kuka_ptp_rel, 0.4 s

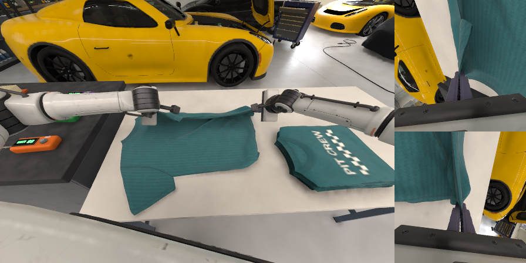R joints 87 29 -107 70 56 -37 -36, 737 -177 66, 69 11 -71, 70 12 70, 4. L joints 80 50 -90 115 -145 94 172, 556 308 125, 60 41 -69, -71 -12 -69, 3. Torso joints 343. Base. Head 11 49. Camera 147 15 509, 65 13 -75, 20 -98 0

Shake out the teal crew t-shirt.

R: PTP_REL {A1 -0.95, A2 1.31, A3 -0.23, A4 2.50, A5 -3.29, A6 -0.01, A7 3.01}
R: GRIP(1.3)
L: PTP_REL {A1 -12.65, A2 0.48, A3 7.77, A4 4.06, A5 -8.04, A6 3.57, A7 -0.14}
L: GRIP(0.0)
